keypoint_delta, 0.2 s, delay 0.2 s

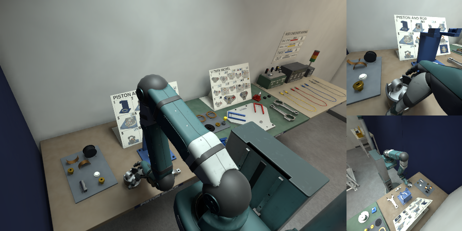R -107 806 563, -64 76 2, 3 0 100, 71, tips 15 -12 123, 15 105 123, 6 43 74. Base. Camera 856, 6 61 79, 99 -10 0

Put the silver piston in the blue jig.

R499500500501500524500500475t500517501i500485502m501500500 B500500500
